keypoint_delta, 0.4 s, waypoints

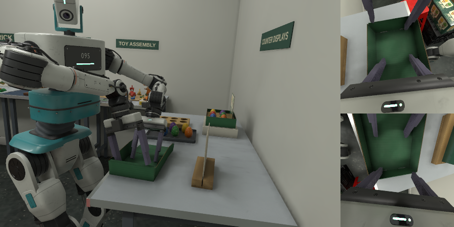R -108 366 757, 28 94 -18, 87 -33 -35, 106. L -82 402 883, -12 85 -52, -97 0 22, 85. Base. Camera 1200, 1 24 97, 100 -5 0

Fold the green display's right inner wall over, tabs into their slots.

R502500493498498490497504506 L500514504499506510507505507 B500500500
